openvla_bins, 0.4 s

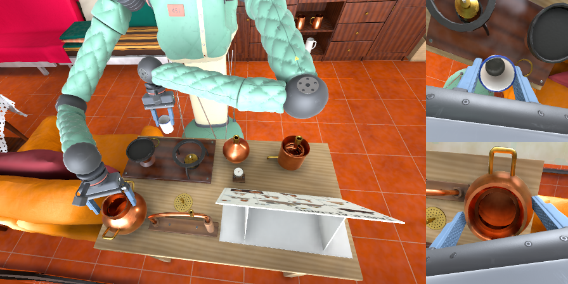R -324 211 673, 14 80 58, -98 21 -6, 110. L -194 -80 823, 10 81 58, -100 8 5, 50. Camera 762, -8 -58 -81

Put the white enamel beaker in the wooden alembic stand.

128 128 128 128 128 128 255 71 152 160 129 132 136 95
